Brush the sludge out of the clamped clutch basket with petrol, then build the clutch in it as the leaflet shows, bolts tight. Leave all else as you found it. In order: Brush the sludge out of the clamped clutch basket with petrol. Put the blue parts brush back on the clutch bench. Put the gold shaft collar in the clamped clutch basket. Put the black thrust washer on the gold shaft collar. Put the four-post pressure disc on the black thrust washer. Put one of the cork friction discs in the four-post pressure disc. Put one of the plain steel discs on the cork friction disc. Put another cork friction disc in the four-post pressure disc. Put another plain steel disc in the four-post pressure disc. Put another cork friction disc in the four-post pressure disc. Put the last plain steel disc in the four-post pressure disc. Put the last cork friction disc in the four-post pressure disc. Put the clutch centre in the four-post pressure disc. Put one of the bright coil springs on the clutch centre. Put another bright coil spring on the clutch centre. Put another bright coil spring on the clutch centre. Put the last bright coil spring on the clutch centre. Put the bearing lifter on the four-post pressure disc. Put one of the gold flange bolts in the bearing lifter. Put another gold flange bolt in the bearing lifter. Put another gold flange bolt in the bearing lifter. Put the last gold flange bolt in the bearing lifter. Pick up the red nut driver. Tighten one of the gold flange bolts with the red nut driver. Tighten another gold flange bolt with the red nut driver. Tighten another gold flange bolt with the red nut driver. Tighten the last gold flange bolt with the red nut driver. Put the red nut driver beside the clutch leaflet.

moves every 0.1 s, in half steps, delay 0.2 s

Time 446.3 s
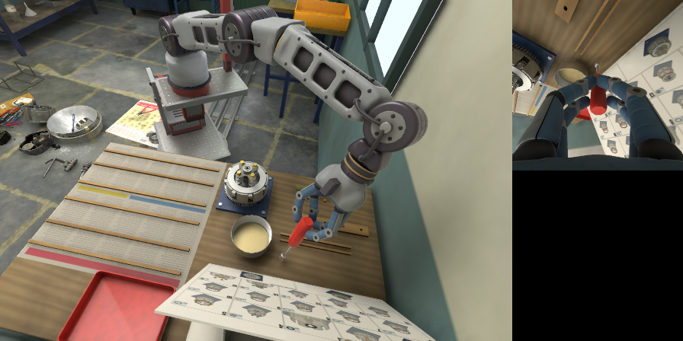C551 R533620312465591480549500413000t519492646i518505646m482521647r482481647e498563399

hold
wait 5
R500500500503500495500
R500500500507500488500
R498498499508500485500
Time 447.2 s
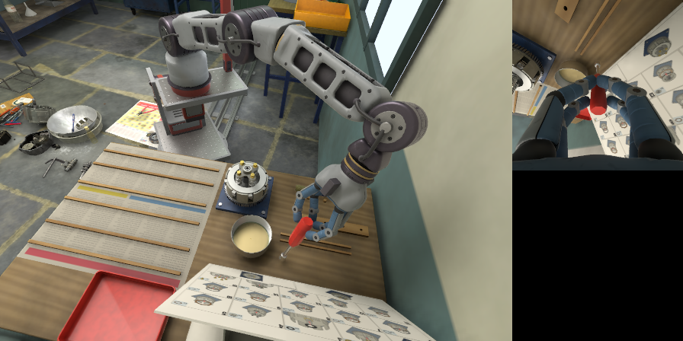C551 R533621312465592480549500413000t519492646i518505646m482521647r482481647e498563399

R498500499506500486500
R500506500504500493500
R500510500
R500510500502500499500
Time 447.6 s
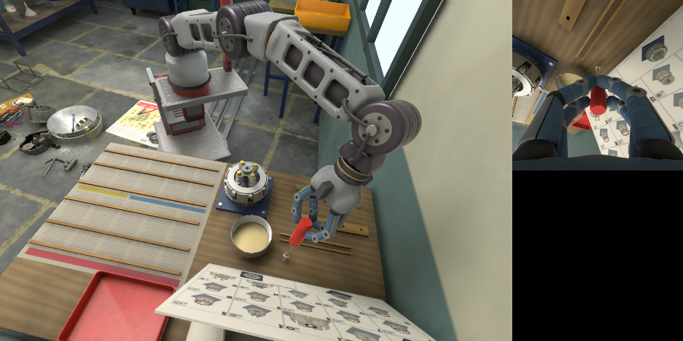C551 R533621312475596485549499413000t519492646i518505646m482521647r482481647e495561398

hold
hold
hold
Rm500503500r500497500
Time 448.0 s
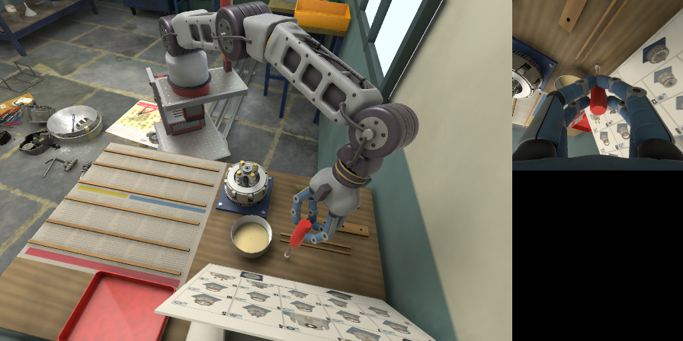C551 R533622312475596486549500413000t519492646i518505646m482521647r482480647e495561397

Rm500503499r500498499
Rr500498499
Rm500503499r500497499
Rm500505500r500495500
Rm500506501r500495501
Rr500497501
